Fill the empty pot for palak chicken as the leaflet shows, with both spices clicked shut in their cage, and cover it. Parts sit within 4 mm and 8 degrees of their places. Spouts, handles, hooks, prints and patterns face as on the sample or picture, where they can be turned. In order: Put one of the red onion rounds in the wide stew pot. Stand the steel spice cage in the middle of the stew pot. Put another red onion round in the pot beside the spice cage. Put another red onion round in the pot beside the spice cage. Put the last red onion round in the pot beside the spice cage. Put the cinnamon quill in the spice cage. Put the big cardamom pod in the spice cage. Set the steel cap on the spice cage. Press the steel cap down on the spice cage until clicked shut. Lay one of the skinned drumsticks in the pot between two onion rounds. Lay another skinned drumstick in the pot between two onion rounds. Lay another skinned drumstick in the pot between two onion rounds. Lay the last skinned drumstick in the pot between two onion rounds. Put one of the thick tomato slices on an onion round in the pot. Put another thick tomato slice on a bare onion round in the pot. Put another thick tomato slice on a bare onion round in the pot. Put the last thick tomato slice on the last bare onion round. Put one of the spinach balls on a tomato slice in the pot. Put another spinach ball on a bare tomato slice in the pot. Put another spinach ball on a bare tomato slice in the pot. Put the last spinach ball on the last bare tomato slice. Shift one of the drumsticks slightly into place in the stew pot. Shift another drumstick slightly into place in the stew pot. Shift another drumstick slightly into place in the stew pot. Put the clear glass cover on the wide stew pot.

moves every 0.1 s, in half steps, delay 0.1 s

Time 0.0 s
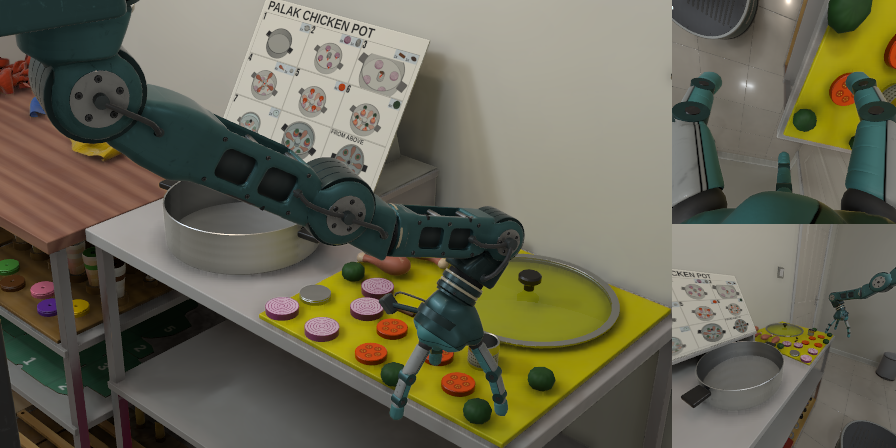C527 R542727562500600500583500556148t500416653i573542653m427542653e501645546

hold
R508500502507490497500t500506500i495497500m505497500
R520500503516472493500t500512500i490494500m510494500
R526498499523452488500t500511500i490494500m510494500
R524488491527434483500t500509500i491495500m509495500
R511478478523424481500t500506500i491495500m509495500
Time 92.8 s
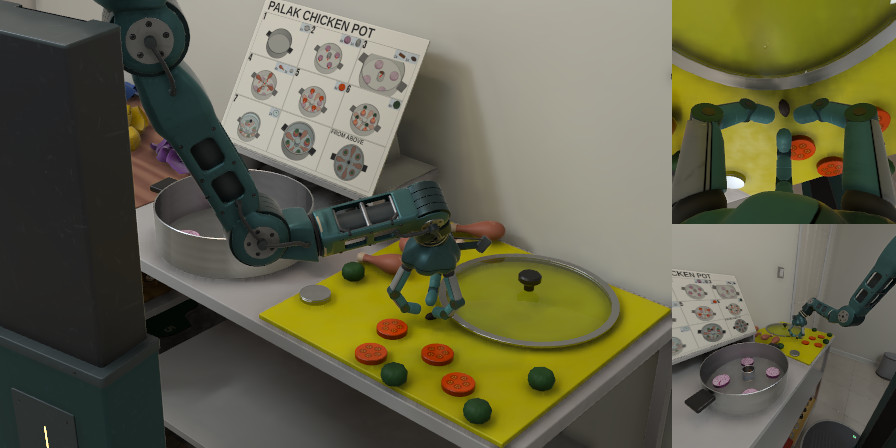C527 R542740634500600500470500405025t500479636i518511636m482510637e473682600

R500518500
R500508500
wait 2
Rt500505500i496498500m504497500
hold
Rt500505500i496498500m504497500
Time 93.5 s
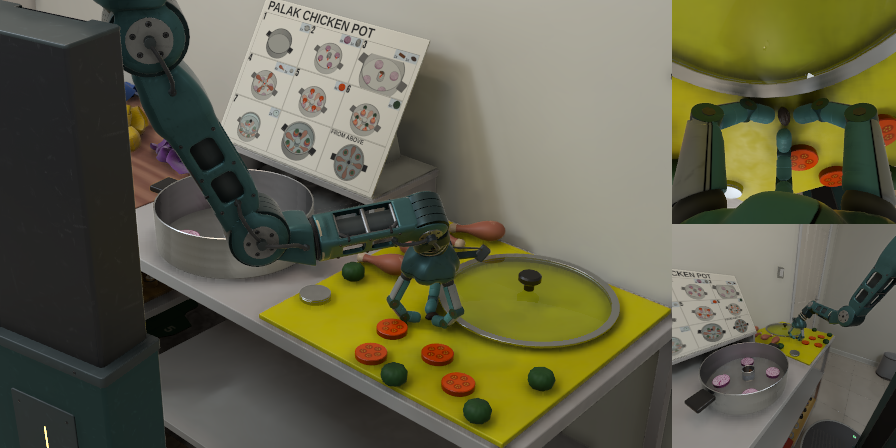C527 R542743634500600500470500405023t500480636i518510636m483510637e473682600

Rt500504500i496498500m504497500
Rt500504500i496498500m504497500
Rt500499500i501500500m504497500
Ri501500500m505497500
Rt500502498i497498498m501499498
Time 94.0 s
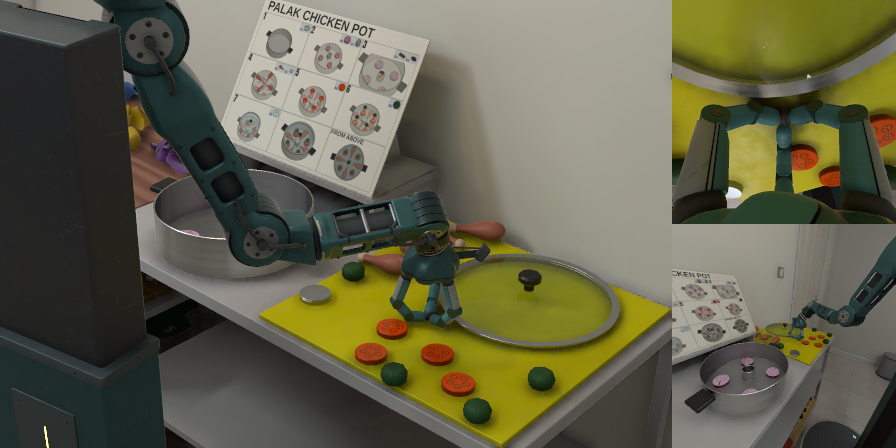C527 R542743634500600500470500405012t500486637i514508637m490506637e473682600

Rm501499498
hold
hold
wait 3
R500486500
R495468504500496500500
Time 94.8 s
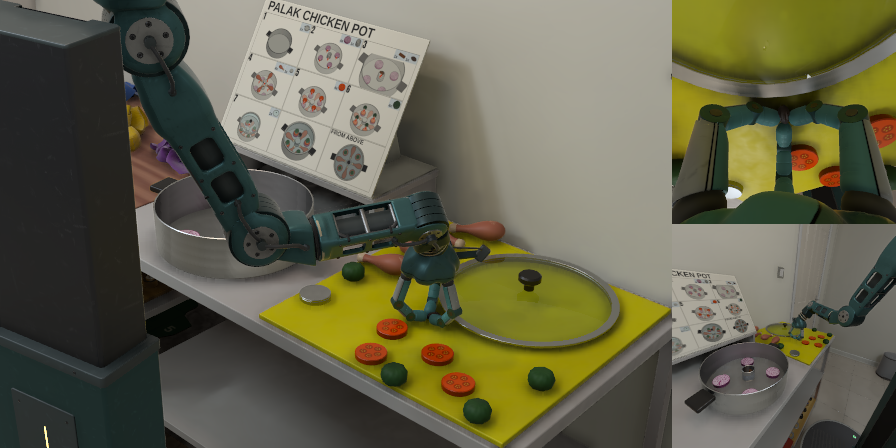C527 R542743634500600500470500405009t500486636i513508636m492505635e473682600

R481452516500486500500
R463444534500476500500i498499499
R444454550500466500500t500501500
R429468562499460502500
R423480568499456502500t500503501i497498501m503498501
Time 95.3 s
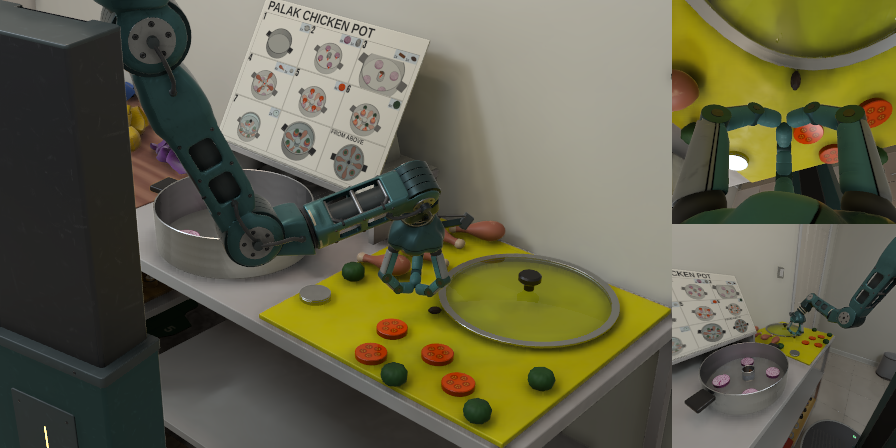C527 R535731640501600500487501401006t500488635i511506635m492505635e470683601

R423486568500452500500t500504501
R423486568500450500500t500504501i497498501m503498501
R423486568499448502500t500504500i496498500m503498500
R428486564501450503500t500505500i496497500
R458492538501472503500t500502498i498499498m503498498
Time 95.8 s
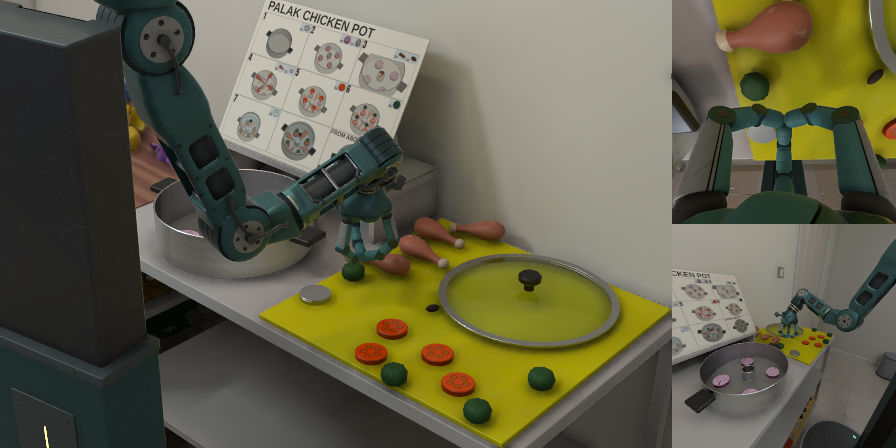C527 R515727657501600499528499404001t500491637i508505637m494504637e465684608

R488498512502492501500t500503498i496498497m505497497
Rt500504497
R502500497m505497497
R500500500500500500500
R505500496500504500500t500503498m504498497
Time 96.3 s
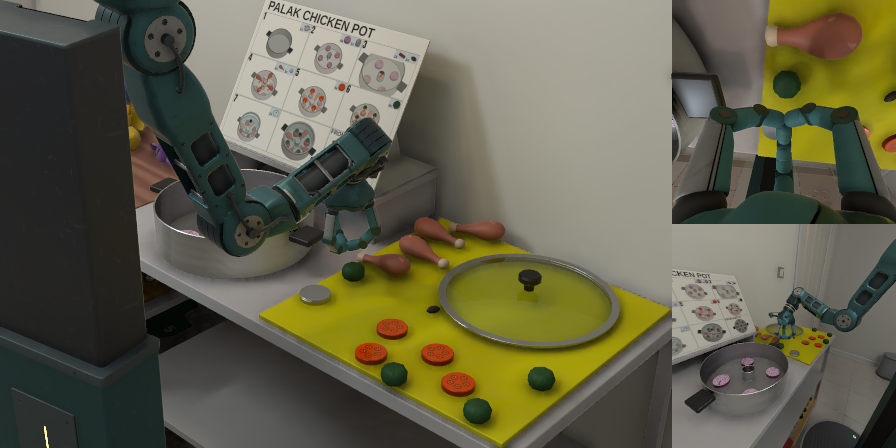C527 R508725664500600500545500411000t500492638i508505637m494504638e464684610

R523500486500512500500t500498498i500500498m499500498
R543500472500526500500t500492499i506503499m493504499
R565498455500542500500t500489499i508505499m490506499
R581498444501552498500
R586498443501556498500
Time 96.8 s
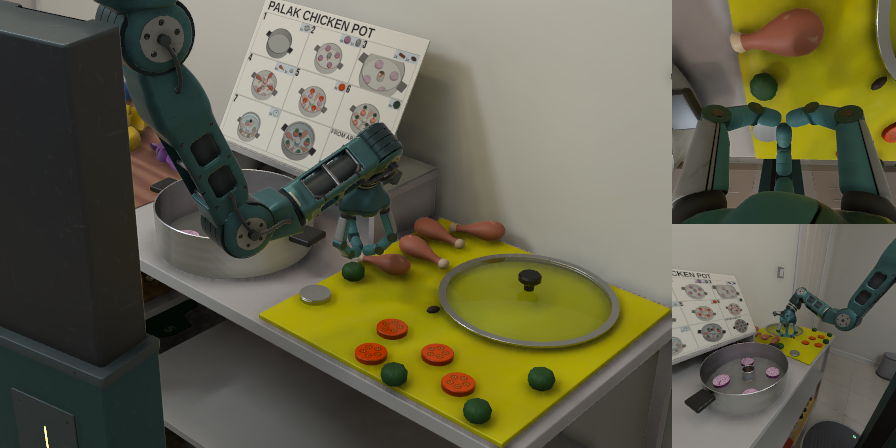C527 R516725658500600500527500404011t500485636i512507636m489506636e467684607

R585498441501556498500t500499500
R582498442499554497500
R575498450499546497500
R556500462500532500500
R535500477500518500500
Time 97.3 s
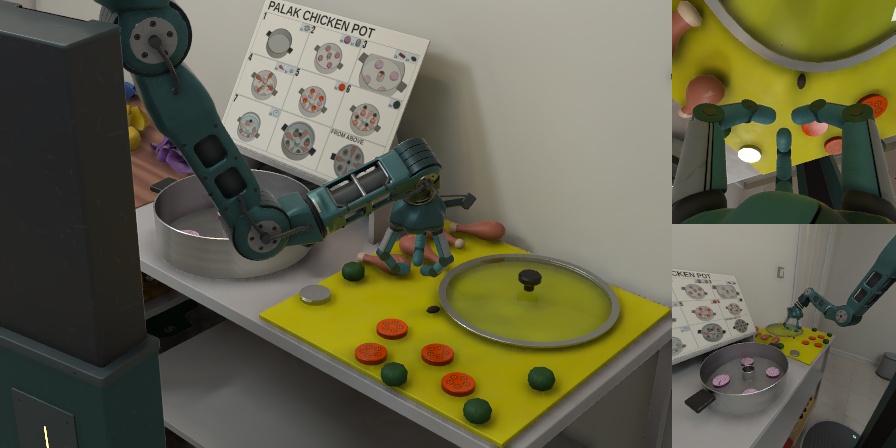C527 R539725642501600501477501403021t500481636i516509636m484509636e474681603

R513500489
hold
hold
hold
hold
